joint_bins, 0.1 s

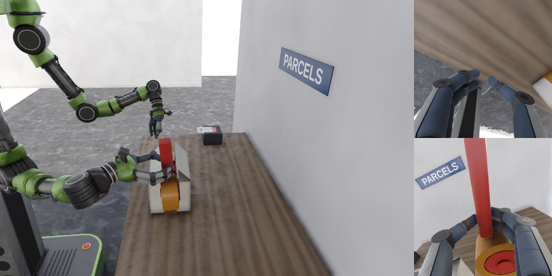R joints 38 7 101 97 -74 29, 639 -413 318, 100 0 0, 0 -96 -29, 16, tips 0 -15 145, 12 18 146, -12 18 146. L joints 10 21 90 43 -103 123, 572 224 127, -16 -9 -98, 44 -90 1, 13, tips 0 16 145, 12 -14 146, -12 -15 147. Torso joints 634. Base. Camera 651 -1118 744, 13 89 -43, 99 -13 3

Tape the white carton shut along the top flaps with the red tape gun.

128 128 126 130 129 129 2 128 128 128 128 128 128 128 128 128 127 128 128 127 128 125 33 128 130 128 128 126 127 128 126 128 128 128 128 128
